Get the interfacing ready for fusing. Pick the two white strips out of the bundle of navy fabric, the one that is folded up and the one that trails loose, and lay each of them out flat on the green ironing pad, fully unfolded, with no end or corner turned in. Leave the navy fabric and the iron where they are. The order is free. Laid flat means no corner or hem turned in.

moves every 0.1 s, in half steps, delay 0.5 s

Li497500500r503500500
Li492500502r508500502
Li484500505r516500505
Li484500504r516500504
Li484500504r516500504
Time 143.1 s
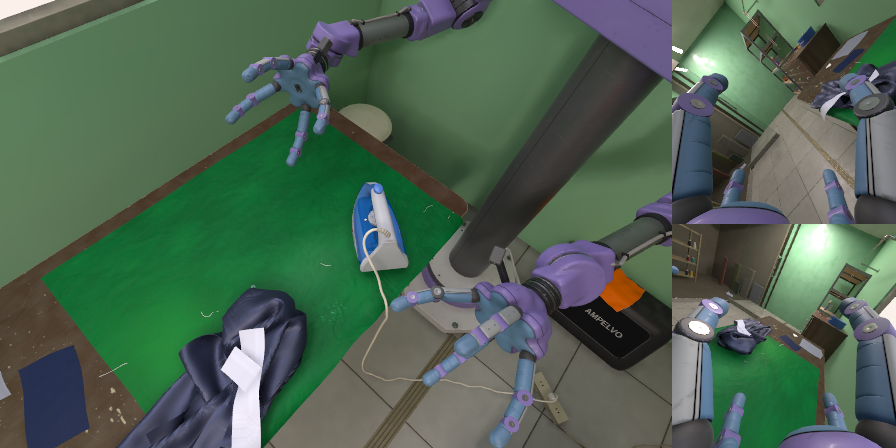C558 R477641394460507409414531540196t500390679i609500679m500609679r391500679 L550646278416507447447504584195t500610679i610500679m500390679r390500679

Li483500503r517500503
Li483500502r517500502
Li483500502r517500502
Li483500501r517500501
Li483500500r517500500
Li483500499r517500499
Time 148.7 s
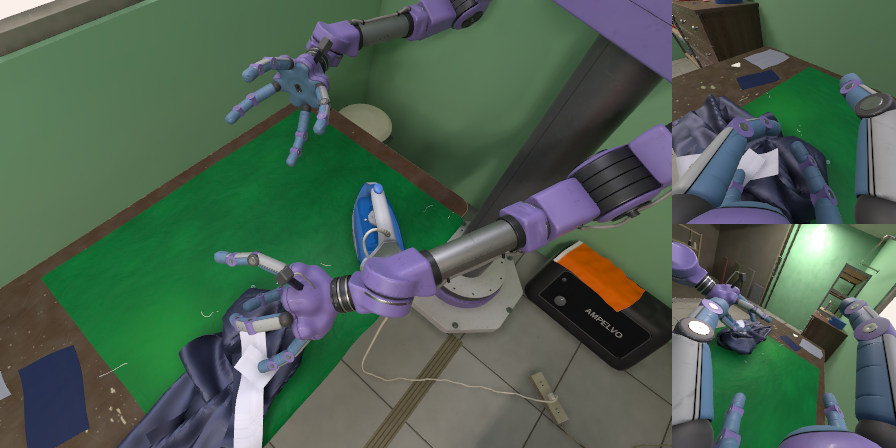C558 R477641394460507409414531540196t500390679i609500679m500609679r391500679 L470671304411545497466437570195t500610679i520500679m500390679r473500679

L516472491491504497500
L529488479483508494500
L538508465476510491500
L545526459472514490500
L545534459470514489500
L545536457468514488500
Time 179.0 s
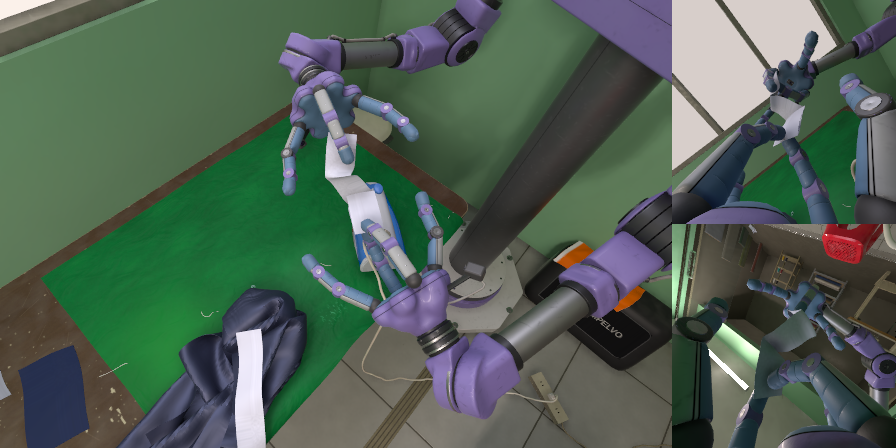C558 R513621354532502405591470529196t500390679i484500652m500609679r483500680 L523636327448484584586488550195t500610679i510500678m500390679r491500678

hold
L500500500
R500500500
Li507500501r493500501
hold
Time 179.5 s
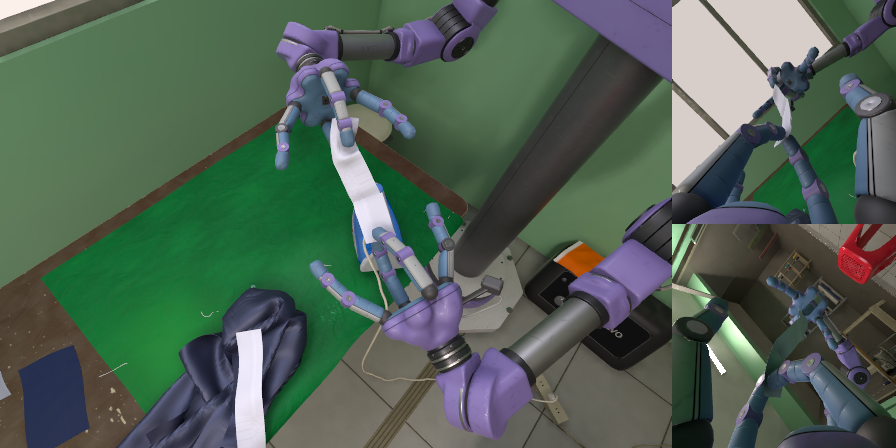C558 R511617358532500405595496532196t500390679i484500652m500609679r483500680 L526634323450482585587497550195t500610679i510500678m500390679r491500678

Li507500501
Li507500501r493500501
Li507500500r493500500
Li505500500r493500500
hold
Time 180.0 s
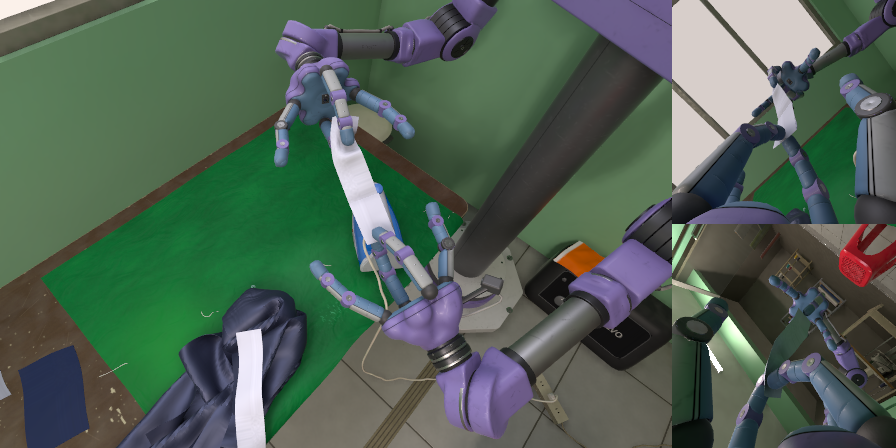C558 R511617358532500405595498532196t500390679i484500652m500609679r483500680 L526634323450483585586496550195t500610679i512500678m500390679r489500677

hold
hold
hold
L507502488
L514504478
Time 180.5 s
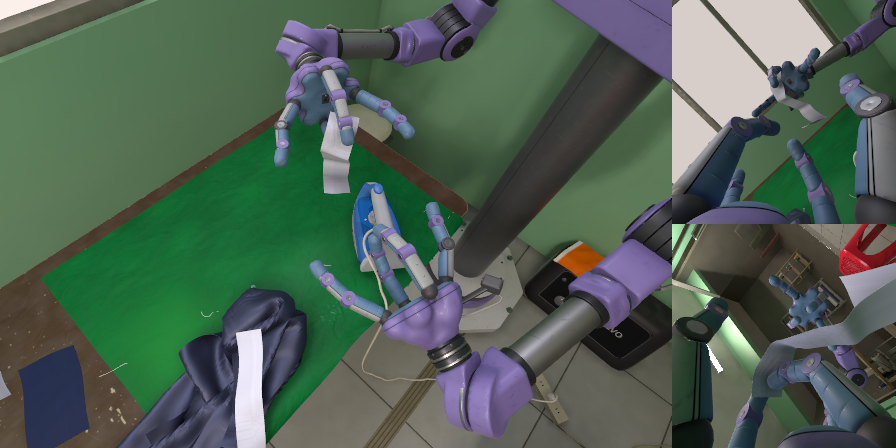C558 R511617358532500405595498532196t500390679i484500652m500609679r483500680 L526634323450483585586496550195t500610679i521500679m500390679r479500678

L517506470492500497500
L515504469486498493500
L509498476479496488500
L504496484473496486500
L502496490469496485500
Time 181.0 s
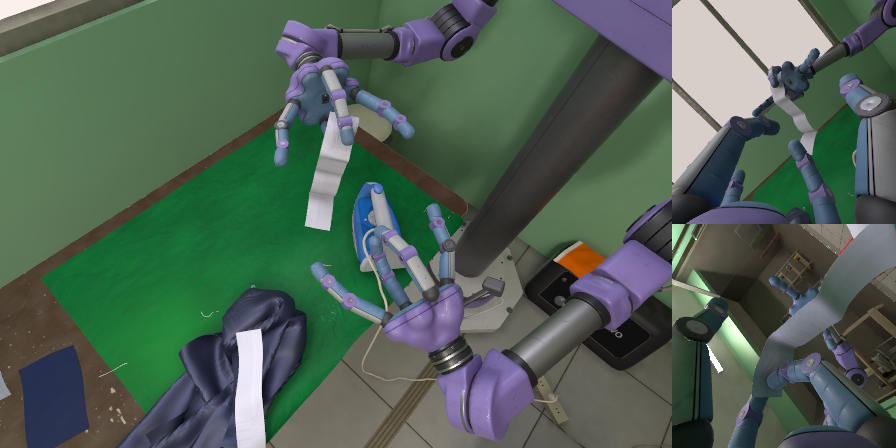C558 R511617358532500405595498532196t500390679i484500652m500609679r483500680 L526634321450483585586497550195t500610679i522500679m500390679r477500679

L501496492471496487500
L500496494474496489500
L500498494480496491500
L499500496489498494500
hold
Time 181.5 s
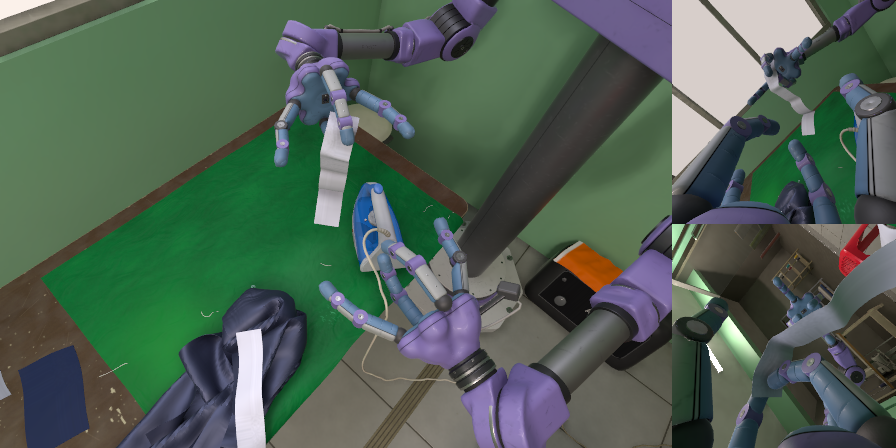C558 R511617358532500405595498532196t500390679i484500652m500609679r483500680 L529635315447502585585498553195t500610679i522500679m500390679r477500679

hold
hold
hold
hold
hold
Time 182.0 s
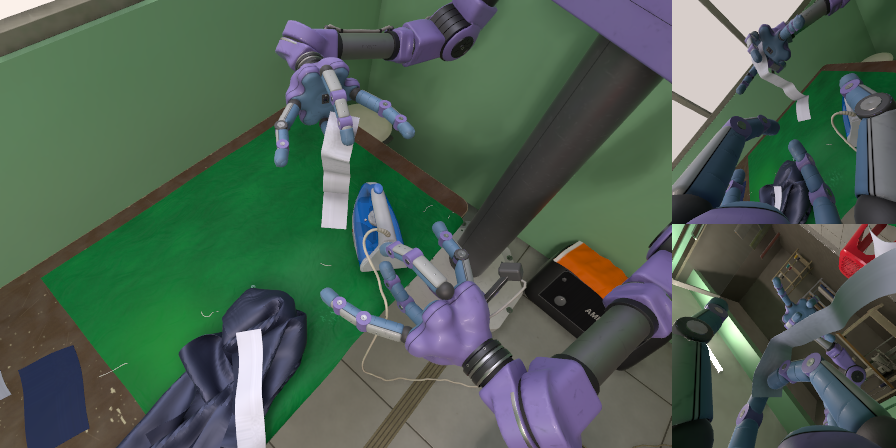C558 R511617358532500405595498532196t500390679i484500652m500609679r483500680 L529635314446521581583500556195t500610679i522500679m500390679r477500679

hold
hold
hold
hold
hold
